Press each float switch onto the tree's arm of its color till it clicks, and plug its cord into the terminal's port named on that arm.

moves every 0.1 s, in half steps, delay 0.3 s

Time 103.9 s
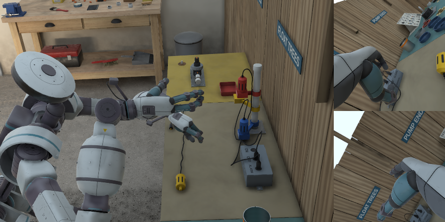C531 R501654541565496576576506435119t521486652i530630654m506630655e421739443 L513762612556582486451547573033t523479638i524404640m509446593e422786725

L480526491487474527500
L482528491487474527500
L482528491485474527500
L482528491485474525500
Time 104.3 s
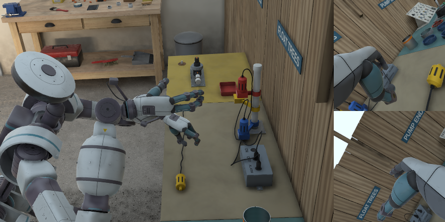C531 R501654541565496576576506435119t521486652i530630654m506630655e421739443 L507766610542590485430542557033t523479638i524404640m509446593e424792718

L482528491487474525500
L484530491487474527500
L484530491485476527500
L482530491485476527500
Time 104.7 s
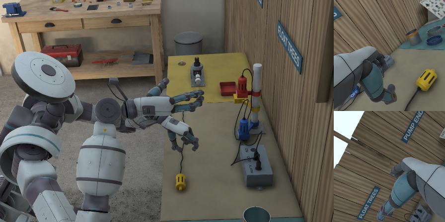C531 R501654541565496576576506435119t521486652i530630654m506630655e421739443 L503772608528594481413533538033t523479638i524404640m509446593e424798711

L482530493487474527500
L484526493489476523500
L486524495489480521500
L488520495491484516500
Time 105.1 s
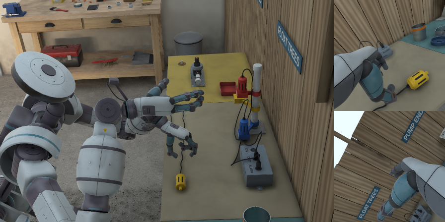C531 R501654541565496576576506435119t521486652i530630654m506630655e421739443 L498778606513596474403518518033t523479638i524404640m509446593e424803704

L492516496495488512500
L496508498498494506500
hold
L500500500500500502500
